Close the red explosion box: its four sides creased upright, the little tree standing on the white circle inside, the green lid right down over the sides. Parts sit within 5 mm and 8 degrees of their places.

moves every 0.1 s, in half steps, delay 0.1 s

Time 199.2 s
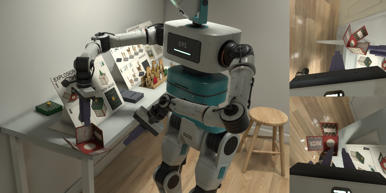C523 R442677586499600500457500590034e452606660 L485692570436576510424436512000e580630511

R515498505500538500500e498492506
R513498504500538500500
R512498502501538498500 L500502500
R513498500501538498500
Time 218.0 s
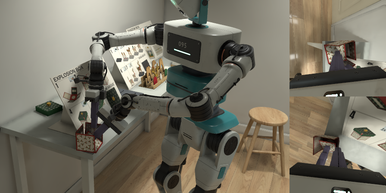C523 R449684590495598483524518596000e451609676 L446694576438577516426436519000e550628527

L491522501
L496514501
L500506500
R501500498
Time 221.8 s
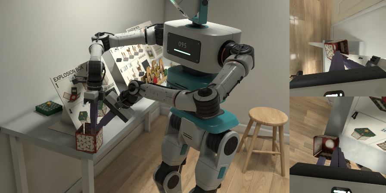C523 R449684588498600492524508597000e451608666 L456676574437576515426436518000e558618516

R504500508512506496500 L535454490
R510500527504514499500 L527466494
R517500539500520500500e495492534 L515482499501500498500
R519500544500524500500
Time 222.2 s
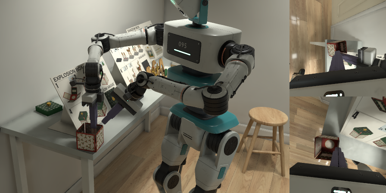C523 R451684591500600501531500595000e451607667 L463667572437576515426435518000e562614512

R517500539500522500500 L501500498
R513502532500518500520
R507500517 L500500500
R503500505
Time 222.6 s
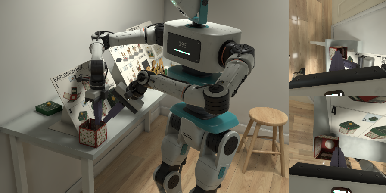C523 R454684599499600500545500589000e451607674 L464667572438577516425436518000e562614512

hold
hold
hold
hold
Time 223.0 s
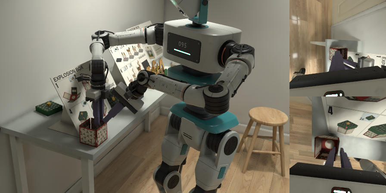C523 R454684599500600500545500589020e451607673 L464667572438577516425436518000e562614512

hold
R500478500 L513504494500500494500
R499452502500500500538 L527510488503502486500
R494432511500494500500 L542514482503504478500
R485422520501486503500 L552518477503504472500
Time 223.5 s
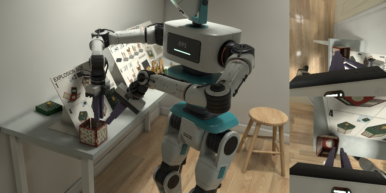C523 R453675600499600500543500590026e450603675 L469669570446582517420443519000e564612511

R475418536501478504500 L556520477504504468500
R469420549501470504500 L554518476506504468500
R465422556501466504500 L544514481504504474500
R462422557501466504500 L534510486502504482500
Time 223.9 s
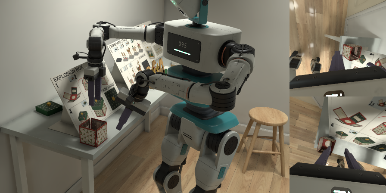C523 R446655612495600499520502598058e451596685 L481673564467592522409463520000e567610509

R460424556500466506500 L519506494501502490500
R460426556497468508500 L505502497
R458428558497468508500
R456432561499468508500
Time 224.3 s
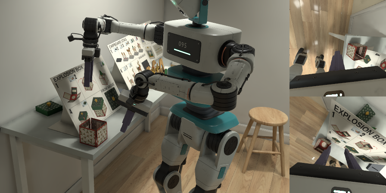C523 R438640623491599496498504600058e454591698 L483673564470593523408465520000e567609509

R452436562497468508500
R448442563497466508500
R444452568497466509500
R441462571494468511500
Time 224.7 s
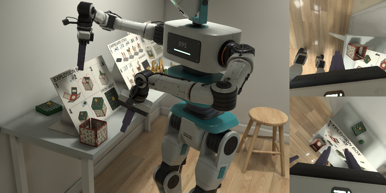C523 R427627637486599490472506596058e459590709 L483673564470593523408465520000e567609509

R436476573495468509500
R434492573497466509500
R436514572497466509500
R443534572495466509500
